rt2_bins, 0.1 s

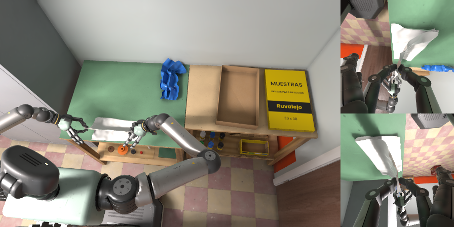R 437 -120 940, 2 71 -71, -100 2 -1, 0, tips 0 -5 146, 23 88 140, 0 10 148, -23 88 140. L 438 153 939, 0 -71 -71, 100 -1 1, 0, tips 0 9 146, 23 -88 140, 0 -7 149, -23 -89 140. Base. Camera 1 -467 2150, 42 10 -90, 10 -99 -6

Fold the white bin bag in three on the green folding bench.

0 128 128 128 128 128 128 254 128 128 128 128 128 128 128 128 128 128 128 128 128 128 128 128 128 128 254 128 128 128 128 128 128 128 128 128 128 128 128 128 128 128
